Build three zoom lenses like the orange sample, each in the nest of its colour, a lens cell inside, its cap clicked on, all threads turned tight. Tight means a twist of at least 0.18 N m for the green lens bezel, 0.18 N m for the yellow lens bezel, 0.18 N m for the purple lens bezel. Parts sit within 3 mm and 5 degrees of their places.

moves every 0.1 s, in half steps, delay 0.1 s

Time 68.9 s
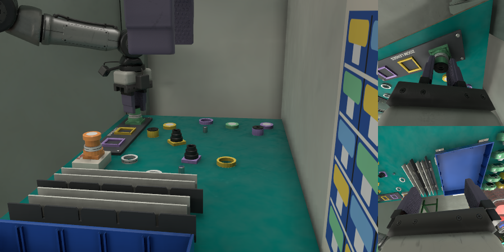C517 R494509343500600500485500401094e435470287 L460566504500600500572500570029e388497474

L500502500500614500500
L500502500500616500500
L500502500500616500500
L500502500500616500500
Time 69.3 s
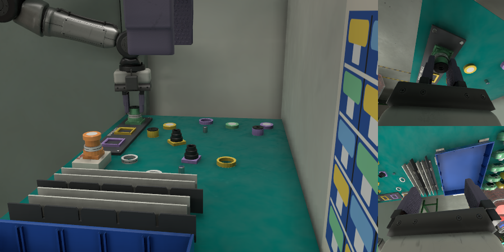C517 R494509343500600500485500401094e435470287 L460566505500600501600500495029e384491497

L500504500500616500500e529458612
L500504500499616502500
L500504500499600502513
L500504500500524500500
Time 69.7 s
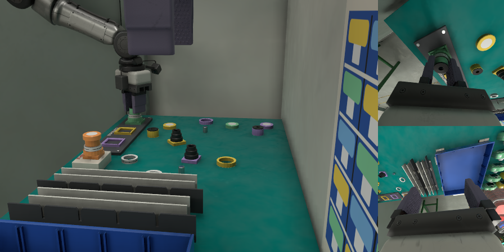C517 R494509343500600500485500401094e435470287 L460566505500600500564500423028e389482519

L500502500500440500500
L499502497500392500500
L501502498500382500500
L502500501500382500500
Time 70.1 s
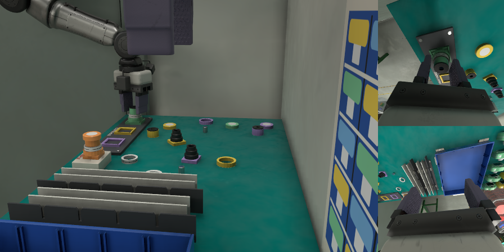C517 R494509343500600500485500401094e435470287 L460567505500600500589500455042e387485514

L500498500500384500500e489536392
L500498500500384500500
L500498500500386500483
L500500500502384501500
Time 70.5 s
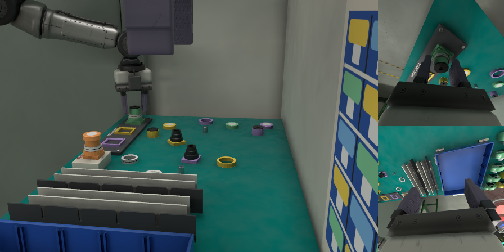C517 R494509343500600500485500401094e435470287 L460566505500600499593500536042e385492491

L500500500502400501500e524520407
L500502500502478501500
L501502503502562501500
L500500504500606500500e478476603
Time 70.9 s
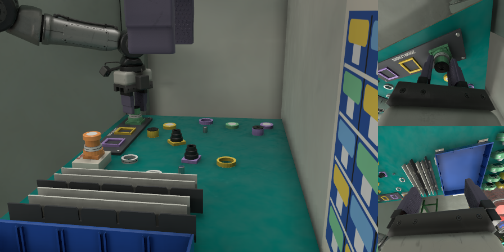C517 R494509343500600500485500401094e435470287 L460566504500600500566500575033e388496475

L499500502500616500500
L499500502500616500500
L499502502500616500494
L501502503498618499500e516458617
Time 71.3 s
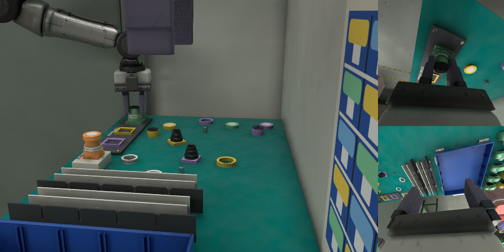C517 R494509343500600500485500401094e435470287 L460566504500600500600500506029e385491496

L502502501500618500500
L502502501500618500500
L502502501500602500513
L502502501500524500500
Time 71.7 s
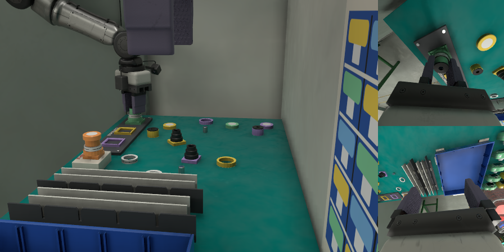C517 R494509343500600500485500401094e435470287 L460567505500600500564500423029e389482519

L502502501500440500500
L501502498500394500500
L500500500500384500500e469540400
L500498500500384500500
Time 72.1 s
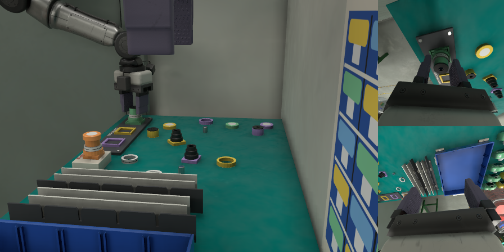C517 R494509343500600500485500401094e435470287 L460567505500600500584500446042e387485513

L500498500500384500500
L501498498500384500500
L501498498502386501482e508532389
L500500500502384501500
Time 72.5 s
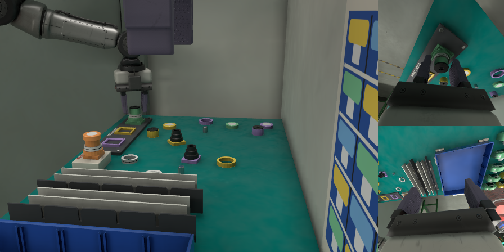C517 R494509343500600500485500401094e435470287 L460566505500600499593500537042e385492491

L500500500502400501500
L501502498503478499500e506504480
L502502501503562499500
L498502504500608500500
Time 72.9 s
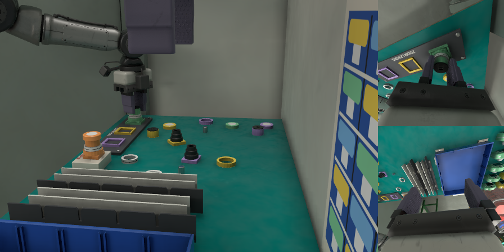C517 R494509343500600500485500401094e435470287 L460566504500600500571500570029e388496475

L502502501500618500500
L500502500500620500494e494464619
L500502500500620500500
L500502500500620500500
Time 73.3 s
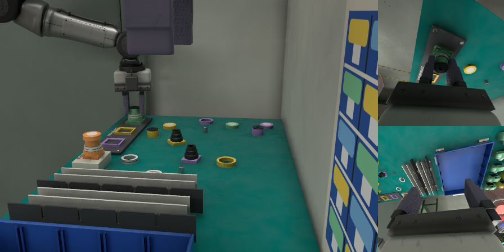C517 R494509343500600500485500401094e435470287 L460566505500600500600500496029e385491496

L500502500500618500500
L500502500500618500500
L500504500500604500513
L500502500500528500500e515488528
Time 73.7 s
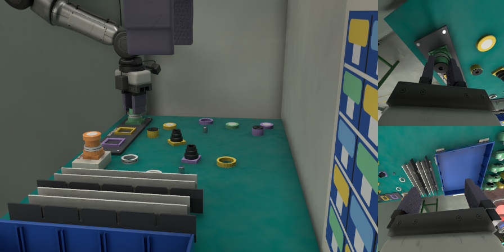C517 R494509343500600500485500401094e435470287 L460566505500600500565500424029e389483518

L500502500500442500500
L499502497500396500500
L499500497500386500500
L500498500500386500500
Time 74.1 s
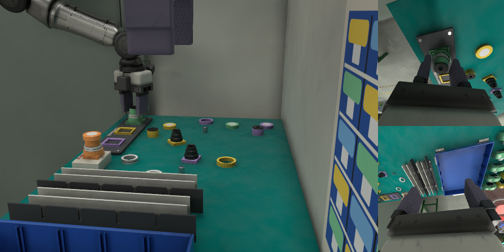C517 R494509343500600500485500401094e435470287 L460567505500600500590500456042e387485514

L500498500500386500483e488536394
L500500500500386500500
L500500500500394500500
L498500499500430500500
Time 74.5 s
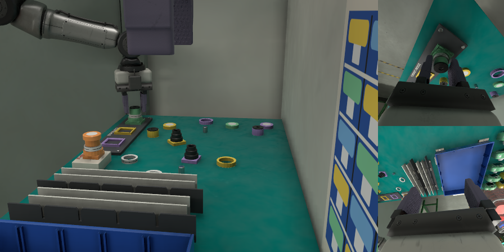C517 R494509343500600500485500401094e435470287 L460566505500600500597500526036e385492491

hold
hold
L500500500502502501494
hold
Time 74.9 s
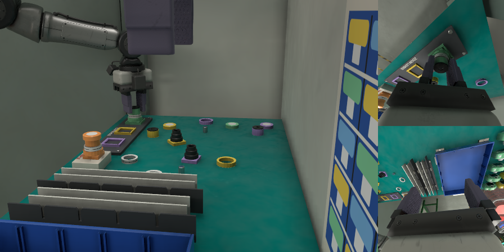C517 R494509343500600500485500401094e435470287 L460566505500600500584500554029e386495482

L500500500500500500500
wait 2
L502502501500546500490e492488550
L502504501500592500500
L500504500500616500500
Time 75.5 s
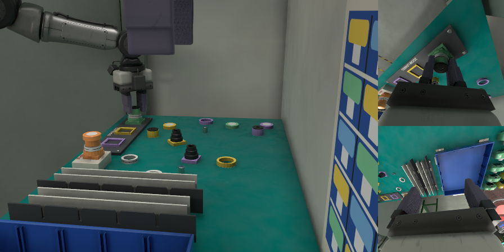C517 R494509343500600500485500401094e435470287 L460566505500600500585500552029e385494486

L500504500500610500500
L498504499500570500500e508476572
L498504499500528500500
hold
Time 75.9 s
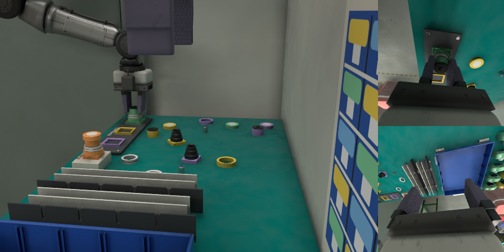C517 R494509343500600500485500401094e435470287 L460566505500600500597500477029e385488505

hold
L500504500500546500500
L500504500500590500500
L500504500500610500500
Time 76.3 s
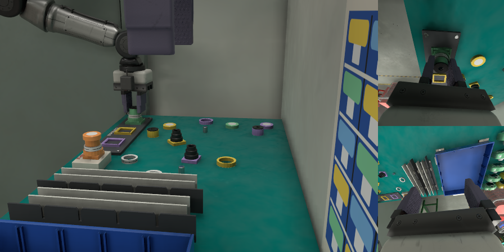C517 R494509343500600500485500401094e435470287 L460566505500600500596500473029e386487509

L499504497500604500500
L498504499500568500500
L498504499500530500500
hold
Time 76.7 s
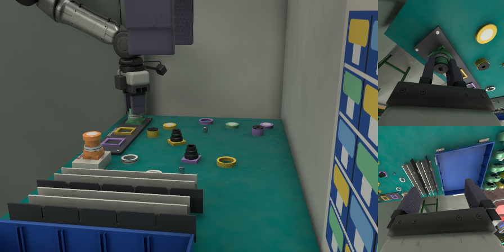C517 R494509343500600500485500401094e435470287 L461567505501600500554500416028e392480524

hold
L500500500500500500500
hold
hold
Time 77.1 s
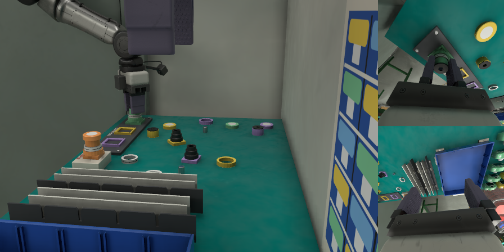C517 R494509343500600500485500401094e435470287 L461567505501600500552500415028e392480525

hold
L500500500500502500512
hold
hold
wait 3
